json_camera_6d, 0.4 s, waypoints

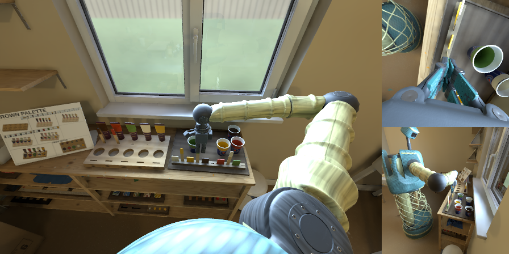R 50 118 763, 0 74 67, 9 -66 74, 1. Base. Head -37 42. Camera 744, 0 -74 -67
{"arm": {"position": [0.050, 0.118, 0.763], "rotation": [-0.996, -0.059, 0.063, 0.086, -0.665, 0.742], "gripper": 0.001}, "base": [0.000, 0.000, 0.000], "head": [-0.639, 0.732]}

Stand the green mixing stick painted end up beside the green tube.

{"arm": {"position": [0.037, 0.059, 0.715], "rotation": [-0.996, -0.060, 0.063, 0.086, -0.665, 0.742], "gripper": 0.000}, "base": [0.000, 0.000, 0.000], "head": [-0.639, 0.732]}
